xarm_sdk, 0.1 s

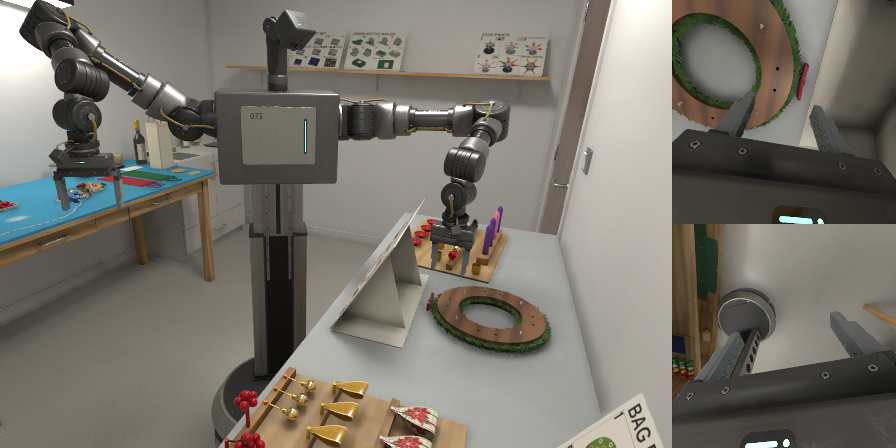R 345 -452 314, 0 0 -100, 0 -100 0, 110. L 409 448 137, 0 0 -100, -58 -81 0, 70. Base. Camera 1397 -43 645, -92 16 -35, 16 99 3
right.set_servo_cartesian([345.4, -451.9, 314.1, -179.9, 0.0, 0.0])
right.set_gripper_position(850)
left.set_servo_cartesian([408.6, 448.1, 137.0, 179.8, 0.1, -35.7])
left.set_gripper_position(541)
base.move(0.0, 0.0, 0.0)

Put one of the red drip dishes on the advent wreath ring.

right.set_servo_cartesian([344.5, -452.2, 314.1, -180.0, 0.0, 0.0])
left.set_servo_cartesian([357.2, 473.0, 125.9, 179.8, 0.1, -26.7])
base.move(0.2, 0.0, 0.0)
